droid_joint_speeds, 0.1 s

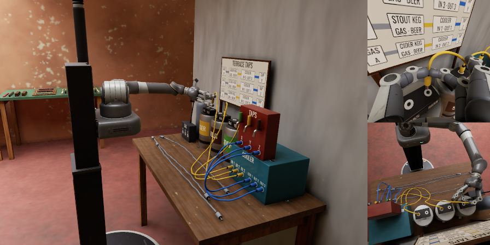R joints -83 94 -86 81 -155 -42 8, 763 272 367, 81 -56 -16, -57 -82 -4, 0, tips 0 -12 160, 30 95 176, 0 9 160, -30 95 177. Torso joints 849. Base. Camera -150 -1258 696, 40 87 -28, 91 -41 2

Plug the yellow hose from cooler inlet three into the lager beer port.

[-0.01, 0.11, -0.04, -0.03, -0.02, -0.04, 0.06, 1.00, 0.000, 0.000, 0.000, 0.000, 0.000, 0.000, 0.000, 0.000, 0.000, 0.000, 0.000, 0.000, -0.002, 0.000, 0.000, 0.00]
